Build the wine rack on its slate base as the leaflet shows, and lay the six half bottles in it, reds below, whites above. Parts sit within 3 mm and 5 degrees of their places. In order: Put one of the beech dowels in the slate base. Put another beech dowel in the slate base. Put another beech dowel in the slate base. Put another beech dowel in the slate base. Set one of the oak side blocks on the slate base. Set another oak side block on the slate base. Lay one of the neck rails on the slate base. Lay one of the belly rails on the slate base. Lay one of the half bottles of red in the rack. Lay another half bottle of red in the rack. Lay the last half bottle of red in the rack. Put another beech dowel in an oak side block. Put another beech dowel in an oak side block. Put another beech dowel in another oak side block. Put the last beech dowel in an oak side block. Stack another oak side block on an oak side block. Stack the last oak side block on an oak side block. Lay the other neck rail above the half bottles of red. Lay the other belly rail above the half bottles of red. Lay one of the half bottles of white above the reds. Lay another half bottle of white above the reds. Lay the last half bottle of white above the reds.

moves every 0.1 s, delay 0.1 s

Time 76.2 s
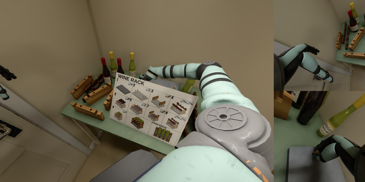C548 R512641396498600500457500590004t513530604i520546605m505546605e576564334 L401558305500600500552500415081t513510603i518411604m503410605e375524221 E468546

R500503499
R500503499
R500502499
hold
hold
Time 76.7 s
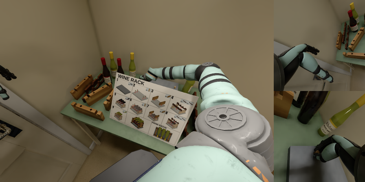C548 R512643396498600500457500590004t513530604i520546605m505546605e575565335 L401558305500600500552500415081t513510603i518411604m503410605e375524221 E468546

R500500499
hold
Rt500506499i499497499m500497499
R500501499t500501500i500501500m500500501
Rt500499500m500501500
R501499499t500499500i500502500m500502500
Rt500498500i500503500m500503500
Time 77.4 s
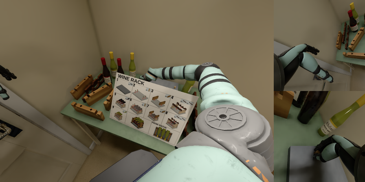C548 R512643396498600500457500590006t512528604i520547605m505546605e575565335 L401558306500600500552500415081t513510603i518411604m503410605e375524221 E468546

R500498499t500498500i500503500m500503500
R500492498t500491500i501511500m500511500
R500483498t500491500i500510500
R510477499501499501500t500495500i500506500m500507500
R526475499503497502500t500499500
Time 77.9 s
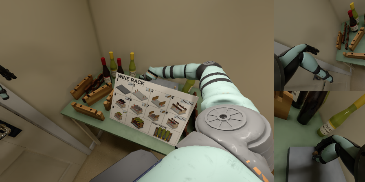C548 R512640396499600500457500590022t512522604i520556605m505556605e576563334 L401558305500600500552500415081t513510603i518411604m503410605e375524221 E468546

R539477495503495503500
R548482489503494504500
R550486481503495504500
R546488473502495502500
R542489466500496500500
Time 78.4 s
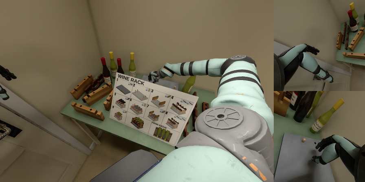C548 R533630392493600505450492586025t512521604i520558605m505558605e594551325 L401557305500600500552500415081t513510603i518411604m503410605e375524221 E468546

R539490462499497500500
R539494460499497499500
R540498461498497498500
R535501468497498498500
R524503479498499498500
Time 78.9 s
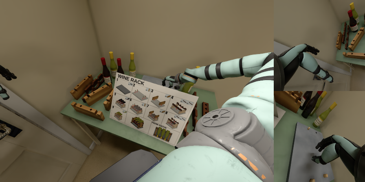C548 R555626373494600505445492583025t512521604i520558605m505558605e606535310 L401558306500600500552500415081t513510603i518411604m503410605e375524221 E468546

R516504487
R514503490499500499500
R515503491499500499500
R515502491499500498500
R515502490
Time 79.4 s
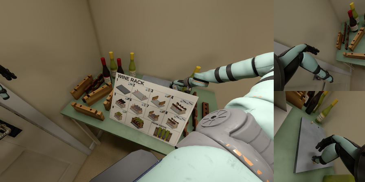C548 R566628366496600502444496583025t512521604i520558605m505558605e607530306 L401558306500600500552500415081t513510603i518411604m503410605e375524221 E468546

R517503488500500499500e506500492
R518504487500500499500e507502489
R520505485e508503488
R521506484499499500500e507502489
R522505485499499499500e505501491
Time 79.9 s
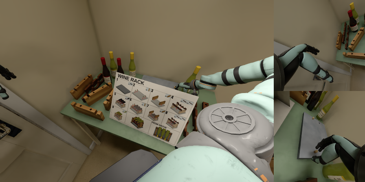C548 R576630362499600501443498582025t512521604i520558605m505558605e610530301 L401557306500600500552500415081t513510603i518411604m503410605e375524221 E468546

R532506479e506499486
R540506470499500499500e507497482
R542505465e507494480
R541503463e505493482
R538501462e502492486
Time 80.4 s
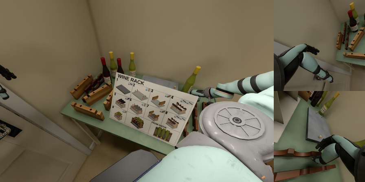C548 R594634349500600500443500582025t512521604i520558605m505558605e613529292 L401557306500600500552500415081t513510603i518411604m503410605e375524221 E468546

R535501463500499499500e500492492
R529500468e499493497
R523499473e498495501
R518499479500500500500e498497503
R513499485e498499504
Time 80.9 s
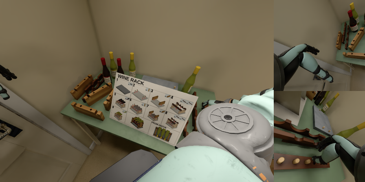C548 R611635331500600500442500581025t512521604i520558605m505558605e613524288 L401558306500600500552500415081t513510603i518411604m503410605e375524222 E468546

R506499491
hold
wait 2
R500498499
hold
hold
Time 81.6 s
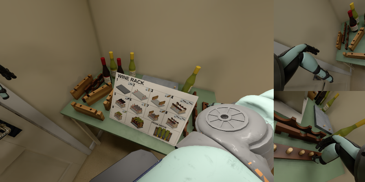C548 R615635327500600500442500581025t512521604i520558605m505558605e613524289 L401557306500600500552500415081t513510603i518411604m503410605e375524222 E468546

R499500499
R499508499
R498516500500499501500e496514524
R499516500e495515526
R500512499e496511518
R499505499
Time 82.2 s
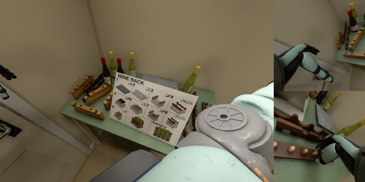C548 R615641327499600500441499581025t512521604i520558605m505558605e612529297 L401557306500600500552500415081t513510603i518411604m503410605e375524222 E468546

hold
R500498498
hold
hold
hold
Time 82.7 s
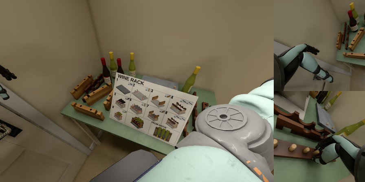C548 R615643328499600500441499581025t512521604i520558605m505558605e611531299 L401558306500600500552500415081t513510603i518411604m503410605e375524222 E468546

hold
Rt500505500i500495500m500495500
hold
Rt500505500i500495500
Rt500504500i500495500m500495500
